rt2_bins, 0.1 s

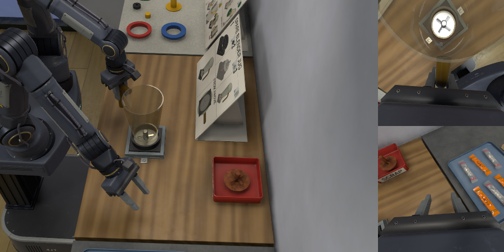R 468 -382 126, 55 -24 -80, -40 -92 0, 50. L 359 6 163, 0 0 -100, -69 -73 0, 21. Base. Camera 613 -1016 1219, -1 65 -76, 100 4 3

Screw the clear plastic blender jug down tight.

0 128 128 128 128 128 128 140 135 133 129 129 130 111 255 128 128 128
